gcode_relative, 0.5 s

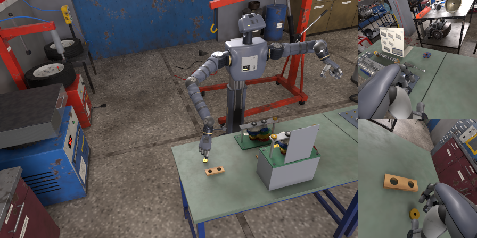R 657 -462 54, -1 0 -100, 89 -45 -1, 24, tips 16 20 106, 17 74 107, 6 44 74, -10 40 66, -21 39 60. L 464 419 357, 28 -20 -94, -57 -82 1, 30, tips 16 -16 107, 16 -78 108, 6 -43 74, -10 -40 66, -22 -39 59. Base. Camera 1788 -723 1230, -80 7 -60, 15 98 -9

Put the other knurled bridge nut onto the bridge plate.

T1 G91 G1 X0.2 Y-21.8 Z-26.4 A0.1 B0.1 C0.6 S24.4
T2 G91 G1 X0.0 Y0.0 Z0.0 A0.0 B0.0 C0.0 S30.2
